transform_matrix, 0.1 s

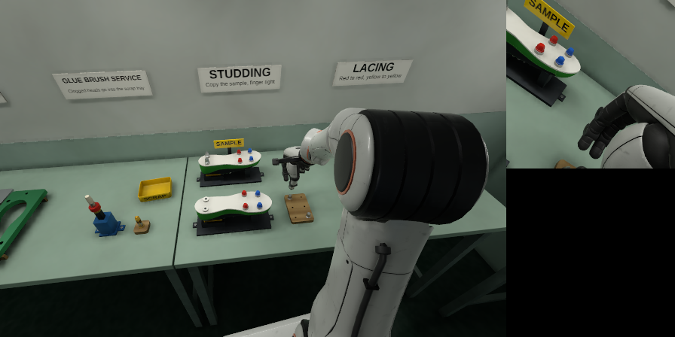R 612 -145 128, -1 -1 -100, 99 -12 -1, 22, tips 22 45 176, 34 88 178, 9 88 178, -14 57 94, -30 55 85. Base. Camera 23 137 761, 73 -17 -67, -22 -97 0
matrix: 0.118 0.993 -0.007 0.612 0.993 -0.118 -0.010 -0.145 -0.011 -0.006 -1.000 0.128; gripper: 0.022; thumb: 0.022 0.045 0.176; index: 0.034 0.088 0.178; middle: 0.009 0.088 0.178; ring: -0.014 0.057 0.094; little: -0.030 0.055 0.085
base: 0.000 0.000 0.000

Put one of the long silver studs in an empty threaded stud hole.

matrix: -0.013 1.000 -0.005 0.614 1.000 0.013 -0.002 -0.149 -0.002 -0.005 -1.000 0.120; thumb: 0.022 0.044 0.177; ring: -0.014 0.057 0.093; little: -0.030 0.055 0.084
